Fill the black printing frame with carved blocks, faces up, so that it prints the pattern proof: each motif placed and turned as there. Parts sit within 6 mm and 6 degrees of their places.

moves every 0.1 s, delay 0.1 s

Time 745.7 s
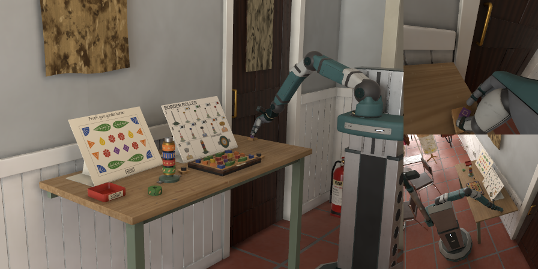C513 R569659944452587498496500600015t515526625i515568626m507543574e633551867

R501507500
hold
hold
hold
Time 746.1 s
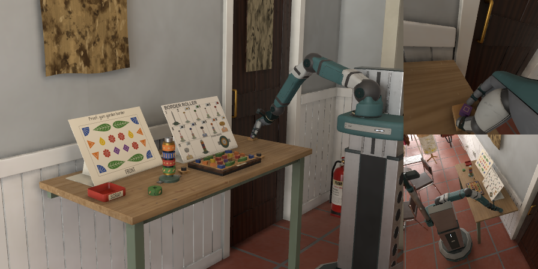C513 R569661944452587498496500600015t516525625i515568626m507543574e633552867

Rt499506500i500494500
hold
Rt500506500i501493500
Rt500506500i501493500
Rt500505499i500498499
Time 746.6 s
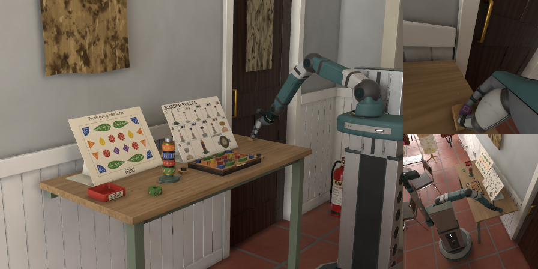C513 R569661944452587498496500600008t515530625i515563626m507543574e633552867

Rt500503499i501495499
R500499500t500504498i501494498m500500498
R500492500i501493498m500500497
R500483498m500500497
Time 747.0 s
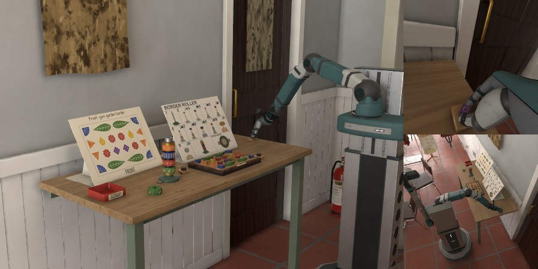C513 R569661944452587498496500600006t515532625i516562626m507544573e633552867

R504475488i500495499m500500497
R509474476500499500500
R515481462500498500500
R520490452500497499500
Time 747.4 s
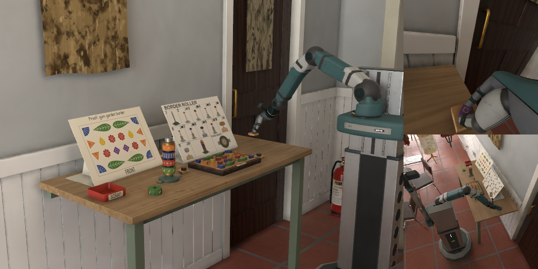C513 R572651937451587498495500600006t515531624i515561626m507544569e635538862

R523496447500497499500
R524499446500497500500
R524500447
R525501448499498500500
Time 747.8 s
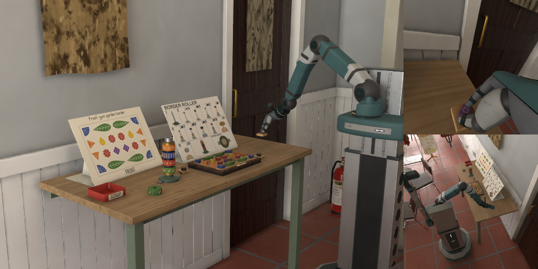C513 R582649914452587497492499600006t515531624i515561626m507544569e638526854

R524501452499497499500
R522500457
R517500468
R511501478500499500500
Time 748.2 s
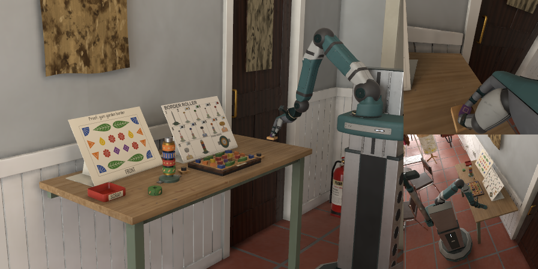C513 R592649896452588495489499599006t515531624i515561626m507544569e640521850

R505501488
hold
hold
R499500500
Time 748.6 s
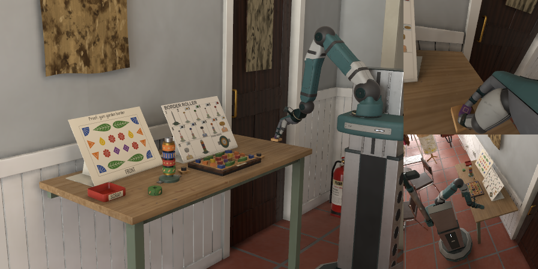C513 R595649890452588495488499599006t515531624i515561626m507544569e640520849

hold
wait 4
R500500499 B502500500
B509500500
B519500500
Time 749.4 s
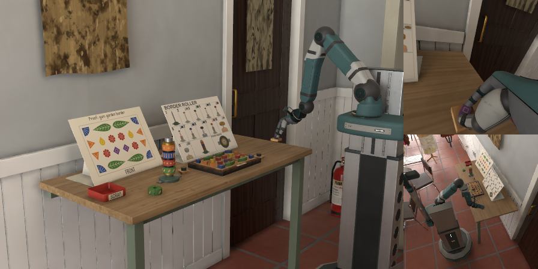C513 R595649890452588495488500599006t515531624i515561626m507544569e640520848

B530500500
B539500500
B546500500
B553500500
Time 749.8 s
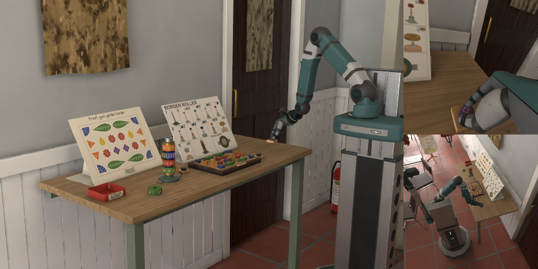C513 R585649879452588495488500599006t515531624i515561626m507544569e628520835

B559500500
B563500501
B566500501
B568500500
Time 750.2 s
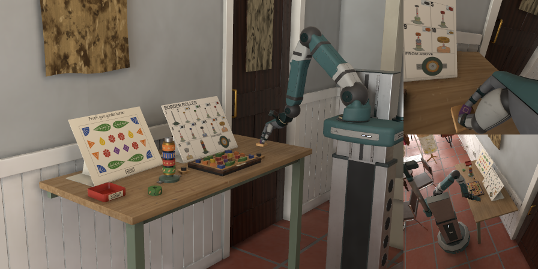C513 R567649859452588495488499599006t515531624i515561626m507544569e610520814

B567500500
B565500500
B561500500
B556500500
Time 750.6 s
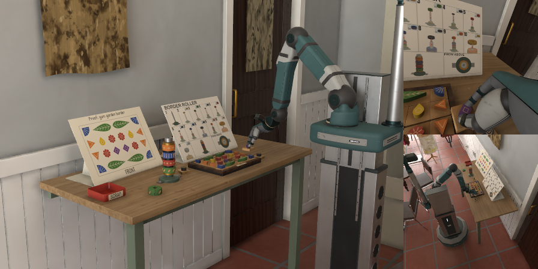C513 R550649839452588495488499599006t515531624i515561626m507544569e596520798

B549500500
B541500500
B533500500
B524500500
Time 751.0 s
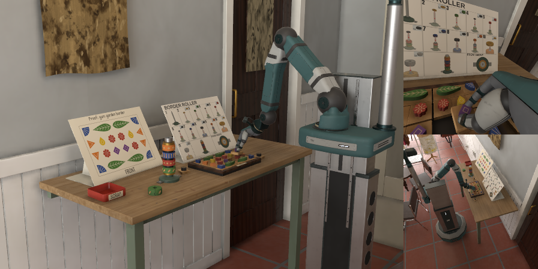C513 R535649822452588495488499599006t515531624i515561626m507544569e579520779

B514500500
hold
hold
hold
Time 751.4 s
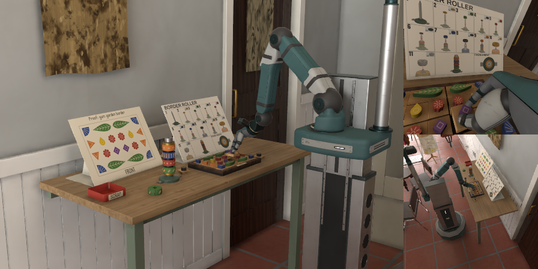C513 R531649818452588495488499599006t515531624i515561626m507544569e577520776

hold
R498505501498503502500
R498510502496505503500
R499512502497504502500
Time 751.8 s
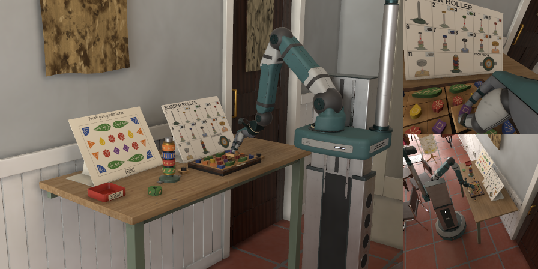C513 R531651818450586494491501600006t515531624i515561626m507544569e576521778

R499512501
R500511500
R501509500
R502507500
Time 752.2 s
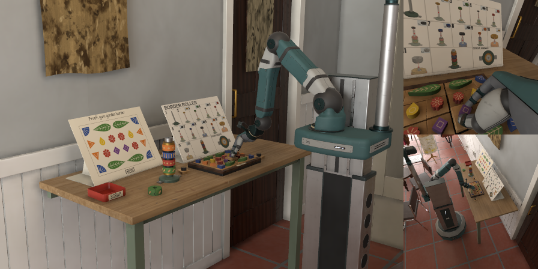C513 R531656819449586494493503600006t515531624i515561626m507544569e574526780

R502505500
R502504500
R502504500
hold
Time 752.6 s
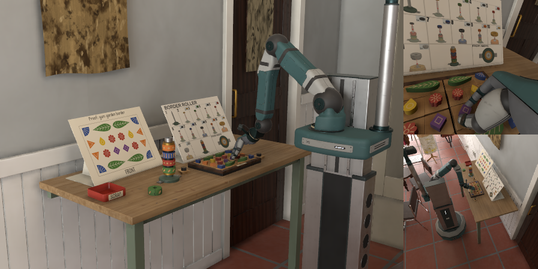C513 R531658819449586494493503600006t515531624i515561626m507544569e573527781

hold
Rt501503500i501497499m500500499
Rt500501500i500499500
Rt500499500i500501500m500500501
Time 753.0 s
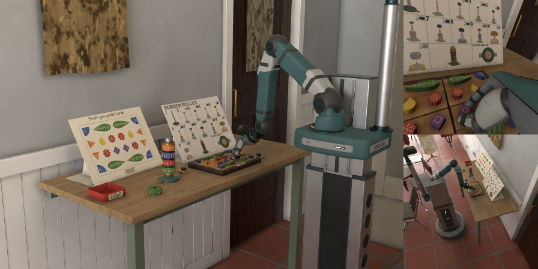C513 R532658819449586494493503600006t516531625i516561626m507544569e573527782

Rt499497500i499503500m500500501
Rt499496500i499505500
hold
Rt500500499
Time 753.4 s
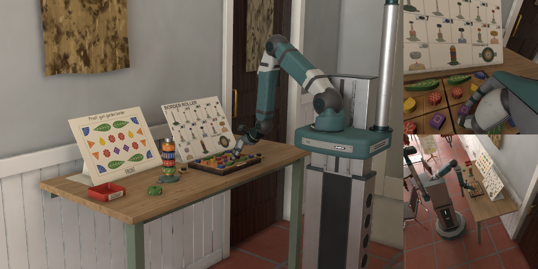C513 R532658819449586494493503600010t515528625i515562626m507544570e573527782

hold
Rt500501500i499503500
hold
Ri499503500
R500496500
R500492500
